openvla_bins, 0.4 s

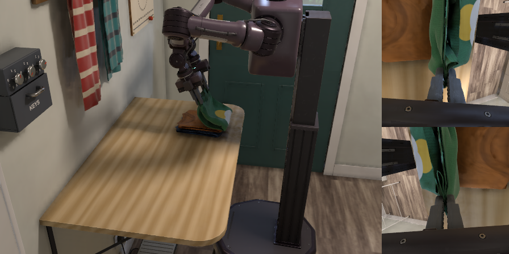R 65 -182 1810, 40 87 29, -88 27 40, 5. L 36 -110 1686, 42 82 38, 88 -27 -39, 6. Base. Camera 861, 0 -88 -47

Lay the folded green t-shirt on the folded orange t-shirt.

114 138 137 128 128 126 5 115 137 137 128 129 126 11 128 128 128
